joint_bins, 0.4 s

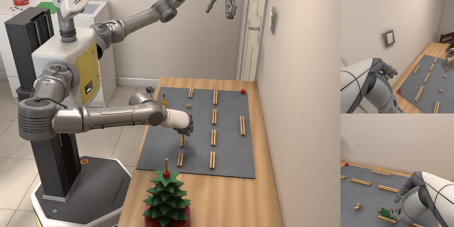R joints 80 92 -82 114 -86 30 -132, 576 -243 94, 3 50 -87, 100 3 6, 6, tips 16 35 134, 17 66 135, 7 47 80, -11 44 71. L joints 77 66 -18 81 106 -100 19, 639 331 350, -22 -37 -90, -86 52 0, 104, tips 9 10 133, 25 -112 135, 6 -113 135, -11 -113 131. Torso joints 531. Base. Camera 749 -1334 893, -16 82 -55, 98 19 -1

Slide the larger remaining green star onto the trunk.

126 126 127 129 121 125 133 15 128 128 128 128 128 128 128 128 128 128 128 128 128 128 128 128 128 128 128 255 128 128 128 128 128 128 128 128 128 128 128 128 128 128 128 128
